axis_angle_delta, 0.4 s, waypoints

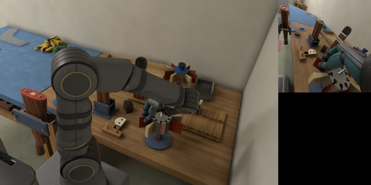R 316 -80 117, -14 30 -94, 76 64 9, 0, tips 13 31 104, 18 44 105, 4 43 106. Base. Camera -220 -282 636, 75 32 -58, 44 -90 6

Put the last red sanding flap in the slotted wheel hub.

position: 0.0 0.0 -0.4; rotation: -0.29 0.09 -0.95 0.6; gripper: 0.0; thumb: 0.0 0.5 -0.2; index: 0.0 -0.3 -0.1; middle: 0.0 -0.3 -0.1
base: 0.0 0.0 0.0
